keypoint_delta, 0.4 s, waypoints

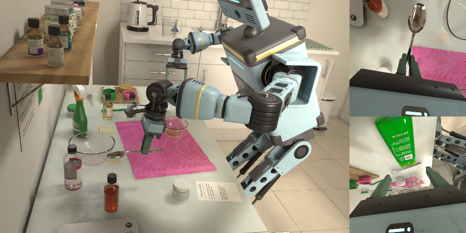R 72 615 1794, 2 76 -64, 100 -1 3, 92. L -39 574 939, -16 99 -4, -23 0 97, 9. Base. Camera 714, 5 43 90, 99 -10 0

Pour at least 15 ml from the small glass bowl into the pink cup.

R500500500 L508452574555502503550502518 B500500500
